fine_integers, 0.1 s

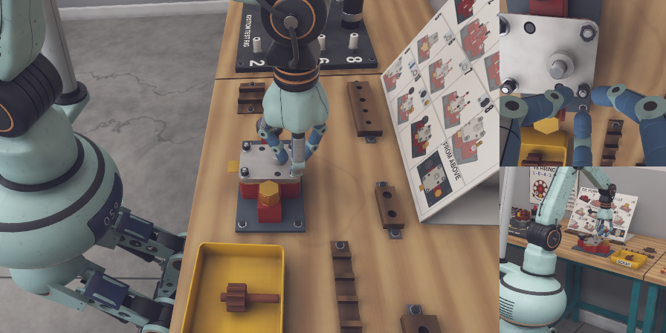R 435 -21 917, 0 1 -100, 95 -32 0, 21, tips 0 -18 147, 16 9 146, -16 9 147. Base. Camera 467 -460 1359, -16 67 -72, 98 17 -7
43471,-2083,91730,-25478,-18242,-93,2062,0,-1831,14660,1597,872,14645,-1603,908,14676,0,0,0

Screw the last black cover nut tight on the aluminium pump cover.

43468,-2087,91606,-24725,-19303,-108,2038,0,-1772,14661,1622,837,14639,-1595,944,14673,7,-12,-3
